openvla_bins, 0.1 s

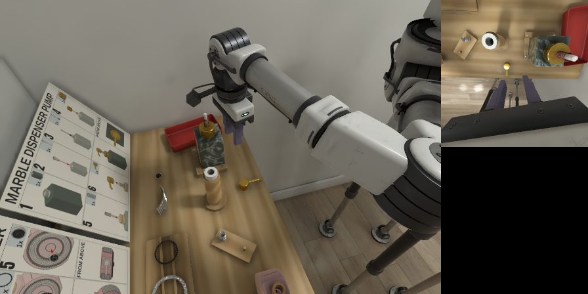R 32 -32 631, 6 67 74, -47 -63 62, 35. Base. Camera 644, -6 -67 -74

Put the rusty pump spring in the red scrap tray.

117 115 130 127 120 119 80 128 128 128
